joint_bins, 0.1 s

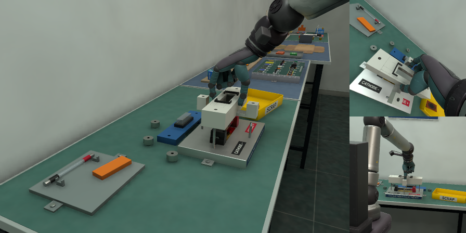R joints -6 18 -19 99 36 33 -46, 583 -31 119, 0 0 -100, 98 19 0, 33, tips 15 14 124, 15 79 125, 7 44 63, -10 42 57, -22 41 51. Torso joints 556. Camera 269 613 346, 56 -75 -36, -80 -60 0

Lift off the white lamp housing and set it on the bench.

128 128 128 127 127 129 129 48 128 128 128 128 128 128 128 128 128 128 128 128 128 128 128 128
